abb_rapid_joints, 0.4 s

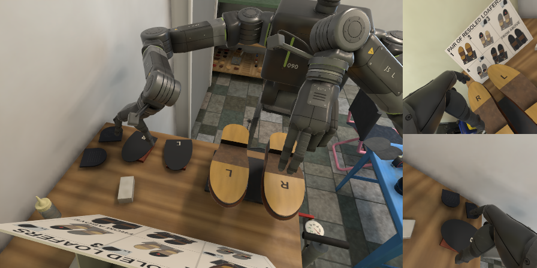R joints 81 58 -73 94 50 -115 118, 499 -440 63, 0 0 -100, -4 -100 0, 96, tips 15 -12 123, 24 106 124, 6 106 126, -9 40 66, -21 39 59. L joints 91 7 -56 92 45 -111 63, 530 -20 231, 0 0 -100, -100 0 0, 96, tips 15 12 123, 23 -106 124, 6 -106 125, -10 -40 66, -21 -39 60. Torso joints 225. Base. Camera 907 -87 578, -68 -23 -70, -36 93 4
T_ROB_R: MoveAbsJ [81.2,57.6,-73.2,94.1,50.0,-115.3,118.4], vmax, fine, tool0;
T_ROB_R: g_MoveTo 96.0;
T_ROB_R: Set_thumb [15.2,-12.0,122.9];
T_ROB_R: Set_index [23.8,105.9,124.2];
T_ROB_R: Set_middle [5.8,106.5,125.5];
T_ROB_R: Set_ring [-9.5,39.9,65.9];
T_ROB_R: Set_little [-21.5,39.2,59.2];
T_ROB_L: MoveAbsJ [91.1,6.9,-56.3,91.6,45.4,-111.3,62.9], vmax, fine, tool0;
T_ROB_L: g_MoveTo 96.0;
T_ROB_L: Set_thumb [15.1,12.3,123.0];
T_ROB_L: Set_index [23.2,-105.5,124.3];
T_ROB_L: Set_middle [5.9,-106.2,125.3];
T_ROB_L: Set_ring [-9.7,-39.6,66.4];
T_ROB_L: Set_little [-21.4,-38.7,60.2];
Set_torso [225.2];
Set_base [0.0,0.0,0.0];

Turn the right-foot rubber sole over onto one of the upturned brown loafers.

T_ROB_R: MoveAbsJ [82.3,56.9,-78.5,92.2,51.5,-111.8,121.8], vmax, fine, tool0;
T_ROB_R: Set_thumb [15.2,-10.0,123.9];
T_ROB_R: Set_index [23.8,102.9,125.2];
T_ROB_R: Set_middle [5.8,103.5,125.6];
T_ROB_R: Set_ring [-9.5,39.8,65.9];
T_ROB_R: Set_little [-21.3,39.2,59.1];
T_ROB_L: MoveAbsJ [91.3,6.8,-56.2,91.5,45.4,-111.5,62.9], vmax, fine, tool0;
T_ROB_L: Set_thumb [15.0,11.9,123.1];
T_ROB_L: Set_index [23.1,-105.7,124.2];
T_ROB_L: Set_middle [6.0,-106.2,125.3];
T_ROB_L: Set_ring [-9.7,-39.7,66.4];
T_ROB_L: Set_little [-21.2,-38.6,60.8];
Set_torso [224.1];
Set_base [-0.1,0.1,0.0];
